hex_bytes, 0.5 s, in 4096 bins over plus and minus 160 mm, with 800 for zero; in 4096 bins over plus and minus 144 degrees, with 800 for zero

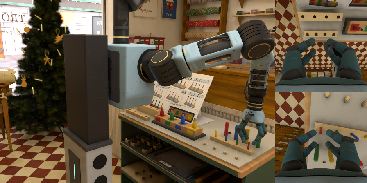R 479 416 931, 0 100 0, -75 0 66, 23, tips 19 -19 131, 19 20 131, -19 20 131, -19 -20 132. L 16 286 1378, 0 100 0, 61 -1 -79, 30, tips 18 23 131, 19 -23 131, -19 -23 131, -19 23 131. Base. Camera 481, 0 23 97, 100 -1 0

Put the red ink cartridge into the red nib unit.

8077FD868800800800CB5800800800800800800800800800800800800800800800800800800BB2800800800800800800800800800800800800800800800
